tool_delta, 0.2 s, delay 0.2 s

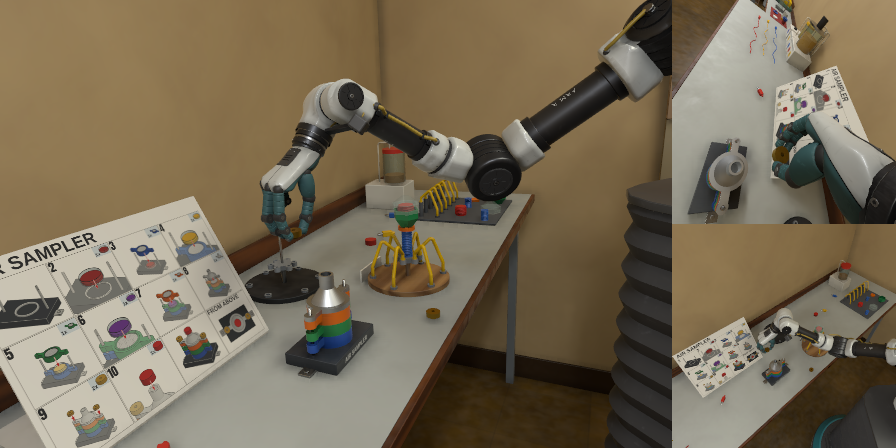R -89 237 808, 0 100 0, -77 0 -64, 19, tips 15 29 124, 24 63 126, 7 64 125, -10 43 56, -22 42 51. Base. Camera 461, -2 28 96, 100 7 0

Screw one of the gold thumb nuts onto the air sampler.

R494498502500501500485t502521493i498488496m500492497r500500500l501500500 B500508504
